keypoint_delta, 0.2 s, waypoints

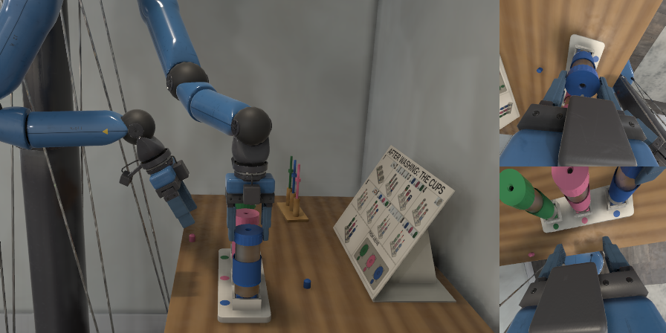R -125 412 1077, 48 88 6, 5 5 -100, 73. L 11 411 972, 0 100 0, -99 0 -11, 59. Base. Camera 586, 1 27 96, 100 -3 0

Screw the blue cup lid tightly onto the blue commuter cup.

R500500500 L499502501517500533488500468 B500500500
